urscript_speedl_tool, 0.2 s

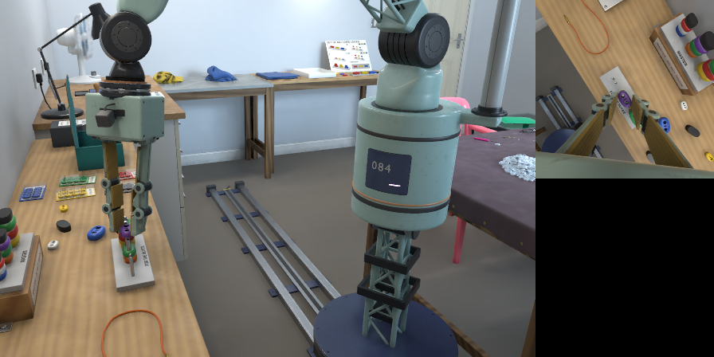R -272 388 797, -5 99 -15, -95 0 32, 35. Base. Camera 485, 0 35 94, 100 0 0

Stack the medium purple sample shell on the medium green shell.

speedl(in_tool([-0.007, 0.004, 0.043, 0.01, 0.00, -0.04]), a=5)
rq_move(229)
set_base([0.000, 0.000, 0.00])
